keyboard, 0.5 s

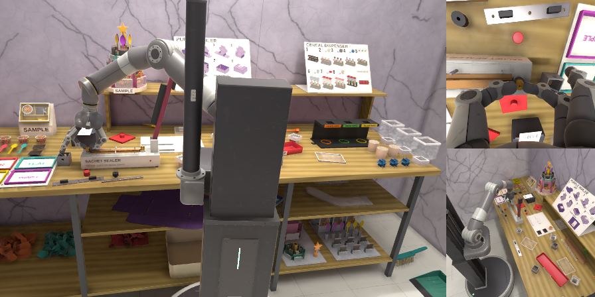R -553 649 1407, -13 99 -3, -96 -14 -23, 10, tips 0 -19 158, 30 95 176, 0 14 161, -30 95 176. Base. Camera 739, 3 40 92, 100 -7 0

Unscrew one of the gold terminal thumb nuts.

> s2 q51 x10
